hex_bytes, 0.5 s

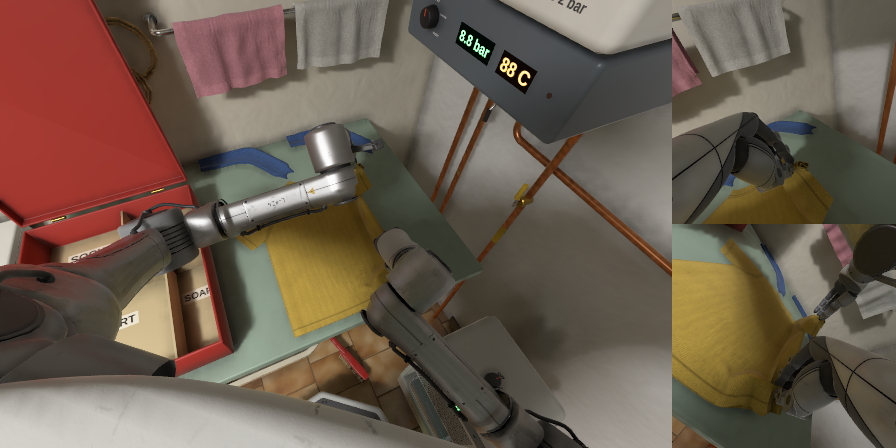R 135 615 329, 32 93 17, -40 -3 91, 0, tips 18 47 131, 24 62 135, 6 62 134, -11 59 131. L 39 553 577, 28 95 16, 19 11 -98, 0, tips 18 -49 132, 24 -62 136, 6 -57 134, -11 -56 131. Base. Head 14 54. Camera 688, 0 82 58, 100 0 0

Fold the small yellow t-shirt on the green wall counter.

9A97F57987E76217F8FFF80080080080080080080080080080080080046D8DF73D8429A2651FFF8017FC8017FF80F7F9800800800800800800800800800800800
